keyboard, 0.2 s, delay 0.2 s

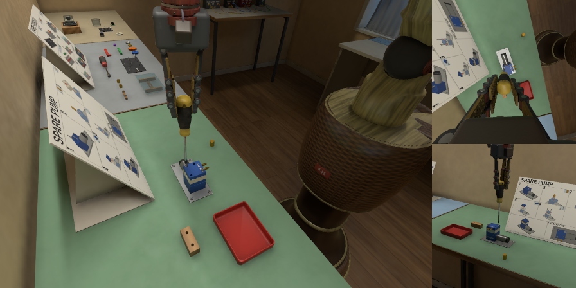R -53 264 430, 0 100 -1, 98 0 20, 31. Camera 533, 4 66 75, 100 -6 0

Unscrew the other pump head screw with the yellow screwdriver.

> a1 f6 e1 x31
